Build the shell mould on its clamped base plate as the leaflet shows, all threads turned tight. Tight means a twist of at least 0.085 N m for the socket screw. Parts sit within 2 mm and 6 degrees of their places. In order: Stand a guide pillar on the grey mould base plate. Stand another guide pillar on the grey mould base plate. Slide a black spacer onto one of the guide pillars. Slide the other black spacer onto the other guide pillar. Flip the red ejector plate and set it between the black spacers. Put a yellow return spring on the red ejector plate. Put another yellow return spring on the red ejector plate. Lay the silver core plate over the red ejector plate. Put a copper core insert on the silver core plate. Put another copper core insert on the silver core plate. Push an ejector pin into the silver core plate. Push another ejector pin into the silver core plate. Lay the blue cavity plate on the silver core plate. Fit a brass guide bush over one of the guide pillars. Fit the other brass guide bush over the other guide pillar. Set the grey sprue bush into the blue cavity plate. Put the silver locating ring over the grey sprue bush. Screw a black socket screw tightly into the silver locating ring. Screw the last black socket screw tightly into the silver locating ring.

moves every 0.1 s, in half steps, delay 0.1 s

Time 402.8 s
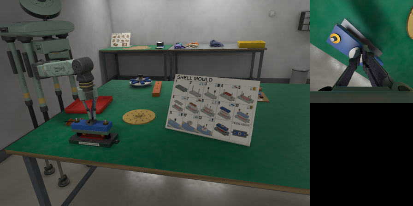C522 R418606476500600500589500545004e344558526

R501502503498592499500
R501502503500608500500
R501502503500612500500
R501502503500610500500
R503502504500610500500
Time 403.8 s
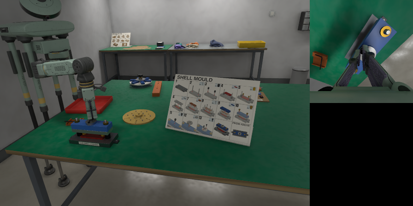C522 R418606477500600500524500403004e344557526

R504502502500610500500
R503502499500610500500
R503502499500612500500
R503502499500612500500
R503502499500612500500
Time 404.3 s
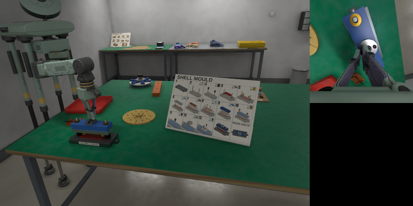C522 R419606477500600500430500429004e344557526

R503502499500612500500
R503502499500610500500
R501502498501610498500
R501502498501612498500
R500502500500608500500
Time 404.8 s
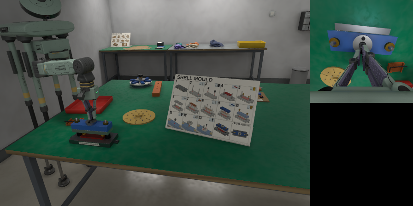C522 R419606476500600500403500526004e345556527

R500502500500610500500e501504498
R500502500500612500500
R500502500500610500500
R500502500500610500500
R500500500500602500500
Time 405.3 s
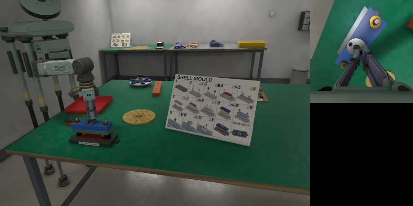C522 R418606476500600500473500596004e344556527

R500500500500566500500
hold
R502500501500504500500
hold
hold
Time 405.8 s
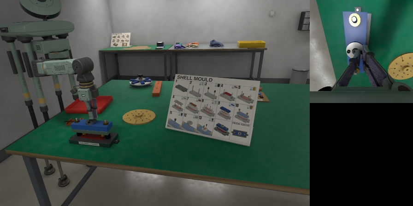C522 R418606476500600500522500598004e344555527

R502500501500498500510
R502500501500498500507
hold
hold
hold
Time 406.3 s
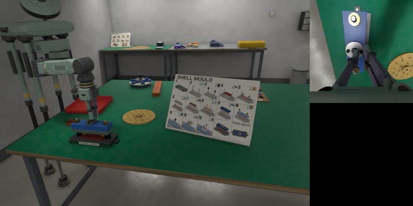C522 R419606476500600500521500598013e344555527

hold
R498500499
R498494499
R500490500500494500500
R502490501500454500500
R502496501500410500495
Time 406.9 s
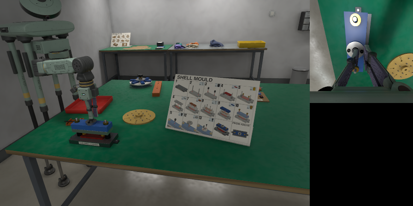C522 R418605476500600500515500599013e344555527

R500500500500392500500
R500500500500388500500
R502500501500384500500
R502500501500386500500
R500500500500388500500
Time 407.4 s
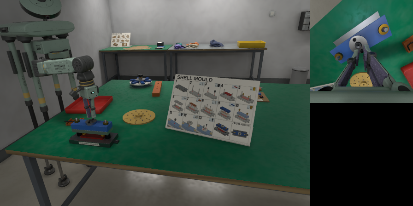C522 R419605476500600500424500565008e344555527

R499500502500384500500
R499500502500386500500
R500500500500386500500
R500500500500386500500
R501500503500388500500
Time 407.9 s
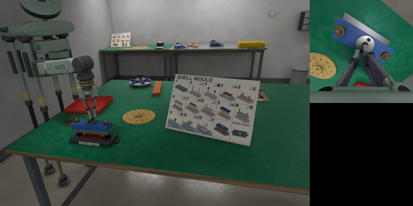C522 R419605476500600500407500463006e344556527

R499500502500388500500
R500500500500388500500
R500500500500386500500
R500500500500386500500
R498500499500386500500
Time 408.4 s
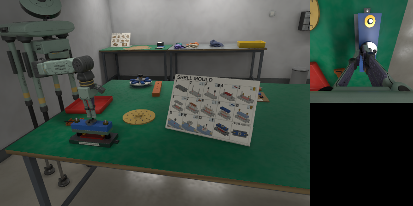C522 R419605477500600500486500401006e344556527

R498500499500386500500
R498500499500388500500
R498500499500388500500
R500500500500386500500
R500500500500388500500
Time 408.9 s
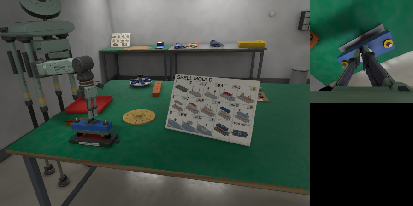C522 R418605476500600500580500440006e344557527

R500500500500386500500
R498500499500388500500
R500500500500388500500
R501502498500394500500
R501510498500432500500
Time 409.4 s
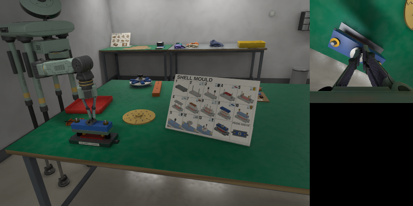C522 R418605476500600500592500540006e344557526

R500514500500476500500
R500512500
hold
hold
R500510500500546500500e499514497
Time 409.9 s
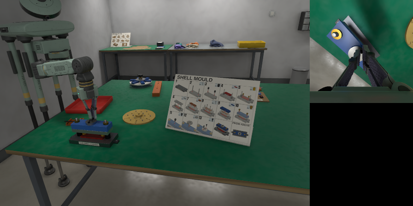C522 R418605476500600500581500558005e344558526

R499510502500592500500e496508498
R501510503502612501500e499504502
R501510503502612501500
R501510503503612499500
R501510503501612498500
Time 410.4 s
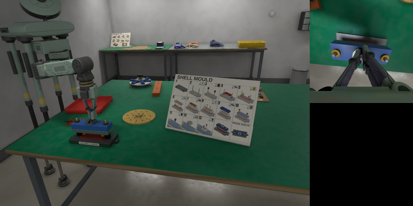C522 R418606476500600500598500478005e344558526

R501510503500612500500
R504510502502612501500
R504510502502612501500
R504510502500614500500
R504510502500614500500
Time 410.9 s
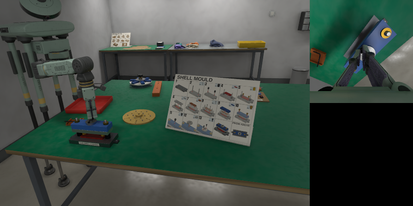C522 R418606477500600500530500405005e344558526

R504510500501610498500
R504510500501612498500
R503510499500610500500
R503510499500612500500e501508498
R503510499500612500500
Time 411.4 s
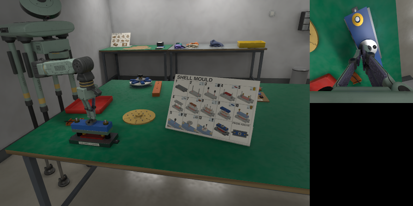C522 R418606477500600500435500424005e344557527

R503510499500614500500
R501510498500610500500
R501510498501612498500
R501510498501612498500
R500510500502614501500
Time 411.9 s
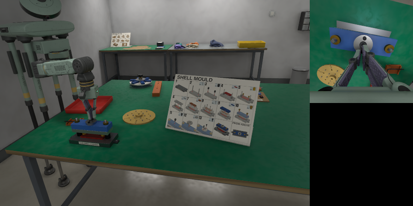C522 R419606476501600499402501518004e344557527

R500510500502612501500
R500510500502612501500
R500510500500612500500
R500510500500610500500
R500510500502604501500
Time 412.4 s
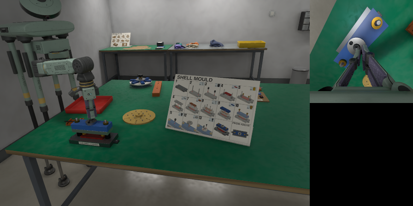C522 R418606476500600499465501594004e344556527

R500510500502566501500
hold
hold
hold
R500502500
R500494500501494498500
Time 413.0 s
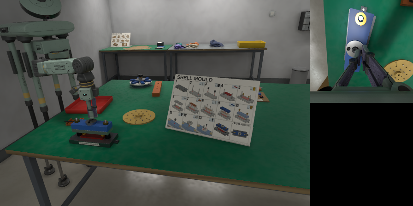C522 R418606476500600500503500600004e344555527

R500494500501456498500
R500496500500414500500
R502500501500394500500
R502500501500390500500
R500500500500392500500
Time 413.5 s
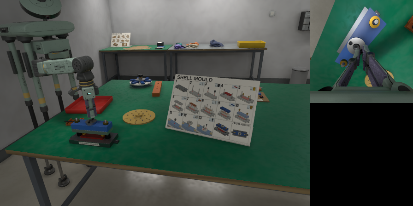C522 R419605476500600500452500588006e344555527

R502500501500390500500
R502500501500388500500
R500500500498392499500
R499500502498390499500
R499500502500388500500
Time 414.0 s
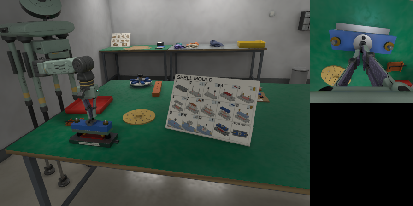C522 R419605476500600500400500505006e344556527

R499500502500390500500
R500500500500392500500
R500500500500392500500
R500500500500390500500e500508500
R500500500500390500500
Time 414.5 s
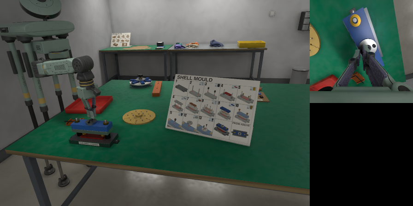C522 R419605477500600500445500417006e344556527

R498500499500390500500
R497500501500390500500
R497502501500390500500
R500502500500392500500
R500500500500392500500
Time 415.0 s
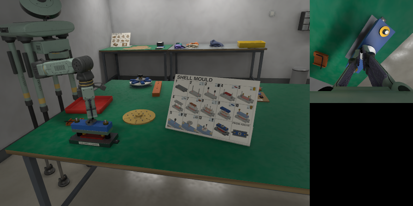C522 R418605477500600500544500410006e344557526

R500500500500390500500
R498500499500390500500
R501500498500388500500
R501500498500390500500
R500500500500392500500
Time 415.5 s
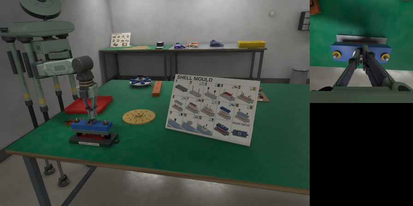C522 R418605476500600500600500491006e344558526

R498502499500400500500
R499508497500436500500
R501514498
R502510501
hold
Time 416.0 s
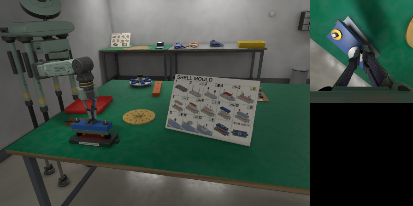C522 R418606476500600500582500557006e344558526

hold
R500510500500546500500
R499508502500592500500
R501508503500610500500
R501508503500612500500
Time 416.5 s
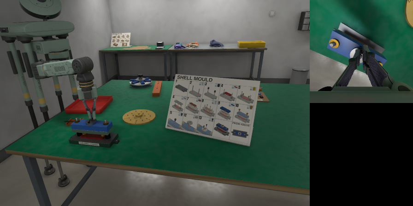C522 R418606476500600500598500517005e344558526

R501508503501612498500e500512496
R502508501501612498500e502510496
R504508502503610499500
R504510502502612501500
R504508502500610500500
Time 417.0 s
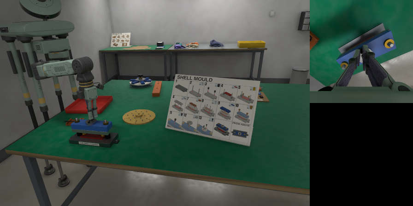C522 R418606476500600500565500424005e344559526

R504508502500610500500
R502508501500610500500
R502508501500614500500
R502508501500612500500
R503508499500610500500
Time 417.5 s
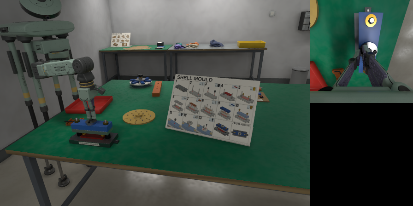C522 R418606477500600500469500405006e344558526

R503508499500612500500
R503508499500612500500
R503508499500612500500
R501510498500612500500
R501510498500612500500
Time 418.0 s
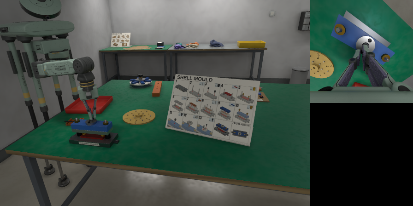C522 R419606477500600500402500479005e344557527

R501508498500610500500
R500508500500612500500e498508499
R500510500500612500500
R498510499503612499500
R500510500503612499500
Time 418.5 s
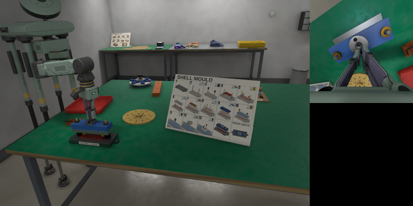C522 R419606476500600499431501572005e344557526

R500510500500614500500
R500510500500604500500
R500510500502568501500
R500510500502524501500
hold
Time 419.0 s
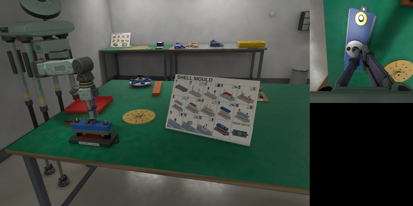C522 R418606476500600500504500600005e344557527

hold
R500502500
R500494500500494500500
R502494501500456500500
R502496501500414500500
R500500500500396500500
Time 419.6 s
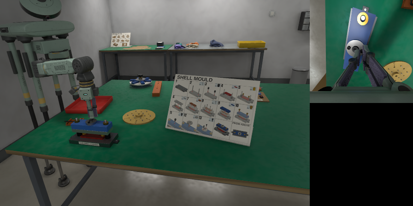C522 R418605476500600500490500600006e344556527

R500500500500390500500
R500500500500390500500
R502500501500388500500
R502500501500388500500
R501500503500390500500
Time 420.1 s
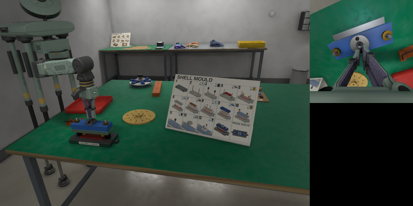C522 R419605476500600500411500545006e345556527

R499500502500392500500
R500500500500392500500
R500500500500390500500
R499500502500390500500
R497500501500390500500
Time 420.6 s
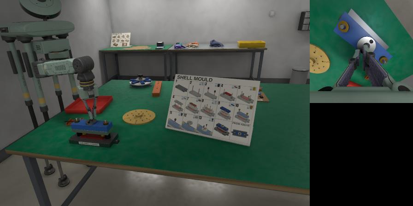C522 R419605477500600500416500446006e345557527

R498500499500390500500
R500500500500390500500
R499500502500390500500
R499500502500390500500
R500500500500392500500
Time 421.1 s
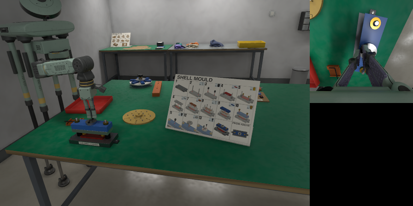C522 R418605477500600500504500400006e344557526

R500502500500390500500
R498502499500392500500
R498500499500390500500
R501500498500390500500
R501500498500388500500
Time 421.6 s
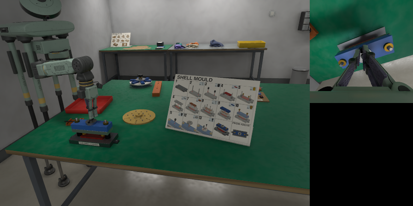C522 R418605477500600500587500451006e343557526

R500500500500390500500
R500500500500392500500
R501502498500400500500
R501508498500436500500
R500514500
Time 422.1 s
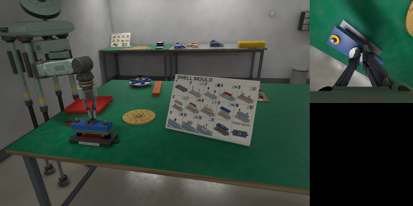C522 R418605476501600500588499548006e344558526

hold
R500510500
hold
hold
R500510500500546500500e502514496
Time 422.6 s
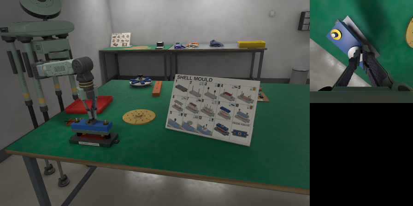C522 R418606476501600500582500557005e344558526

R499510502502592501500e498512499
R499510502502608501500
R501510503500610500500
R501510503500612500500
R501510503502612501500
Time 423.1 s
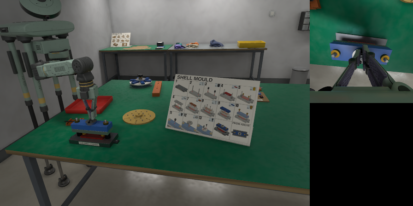C522 R418606476500600499597499477005e344559526

R502510501502612501500
R502510501500612500500
R504510502501612498500
R504510502501612498500
R504510502500614500500
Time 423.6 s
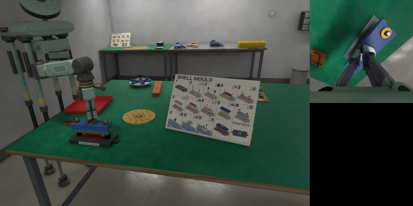C522 R418606477500600500531500405005e344558526

R504510502500614500500
R503510499500610500500
R503510499502610501500
R503510499501612498500
R503510499500614500500e500510500
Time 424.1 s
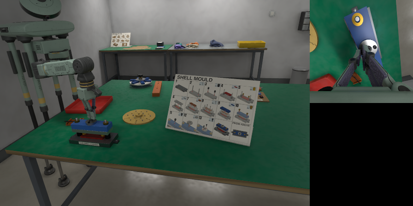C522 R418606477500600500434500425005e344558526

R501510498500612500500
R501510498500610500500
R501510498500612500500
R501510498502612501500
R500510500503614499500
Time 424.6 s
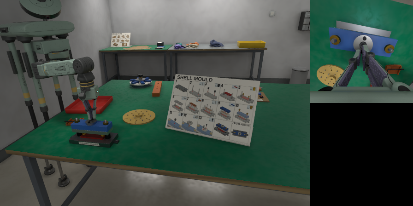C522 R419606476500600499402500518005e344558526

R500510500500612500500
R500510500500612500500
R500510500502612501500
R500510500503614499500
R500510500500606500500
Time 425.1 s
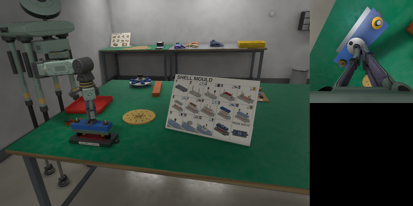C522 R418606476500600500466500594004e344557527

R500510500500566500500
hold
hold
hold
R500502500
R500494500502494501500
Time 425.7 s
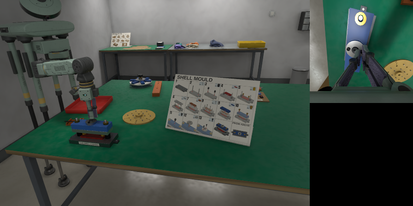C522 R418606476500600499504501600004e344557527

R502494501500456500500
R502496501500414500500
R500498500500396500500
R500500500500392500500
R500500500500392500500
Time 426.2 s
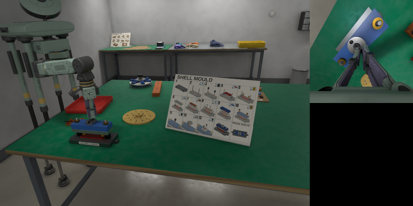C522 R419605476500600500443500582006e345556527

R500500500500392500500
R502500501500390500500
R502500501500388500500
R500500500500390500500
R499500502500390500500
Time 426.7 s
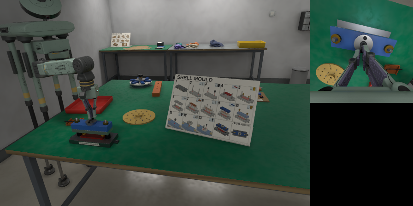C522 R419605476500600500400500494006e345557527

R499500502500392500500
R499500502500390500500
R500500500500390500500
R500502500500390500500
R499502502500392500500
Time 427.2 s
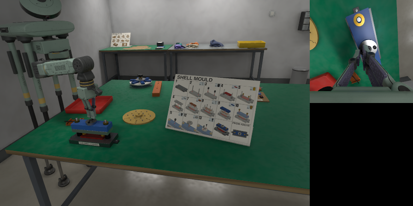C522 R419605477500600500454500411006e344557527

R497500501500392500500
R498500499500388500500
R500500500500390500500e501510498
R500500500500390500500
R500500500500390500500
